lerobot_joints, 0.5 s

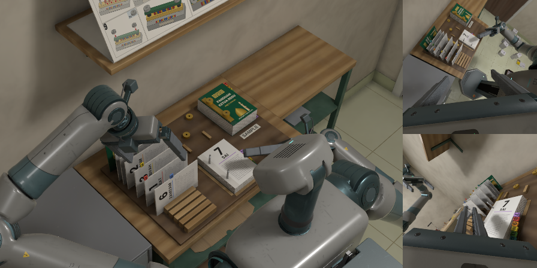R joints -22 42 18 120 -51 54 -21, 440 -284 136, 47 88 1, 50 -26 -82, 14. L joints 108 42 -65 121 125 -86 41, 416 85 419, -4 -45 -89, -74 -59 33, 128. Torso joints 731. Base. Camera -319 631 1512, 49 -46 -74, -65 -76 5
{"right_j1.pos": -22.2, "right_j2.pos": 42.4, "right_j3.pos": 18.2, "right_j4.pos": 120.4, "right_j5.pos": -51.4, "right_j6.pos": 54.0, "right_j7.pos": -20.6, "right_grip.pos": 11, "left_j1.pos": 108.0, "left_j2.pos": 42.1, "left_j3.pos": -65.2, "left_j4.pos": 120.8, "left_j5.pos": 125.4, "left_j6.pos": -86.2, "left_j7.pos": 40.8, "left_grip.pos": 100, "t1.pos": 731.4, "forward.pos": 0.0, "left.pos": 0.0, "turn_left.pos": 0.0}

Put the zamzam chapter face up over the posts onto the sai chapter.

{"right_j1.pos": 6.8, "right_j2.pos": 46.9, "right_j3.pos": -1.5, "right_j4.pos": 113.1, "right_j5.pos": -59.7, "right_j6.pos": 68.4, "right_j7.pos": -32.6, "right_grip.pos": 11, "left_j1.pos": 108.0, "left_j2.pos": 42.1, "left_j3.pos": -65.1, "left_j4.pos": 120.9, "left_j5.pos": 125.5, "left_j6.pos": -86.2, "left_j7.pos": 40.9, "left_grip.pos": 100, "t1.pos": 731.3, "forward.pos": 0.0, "left.pos": 0.0, "turn_left.pos": 0.0}
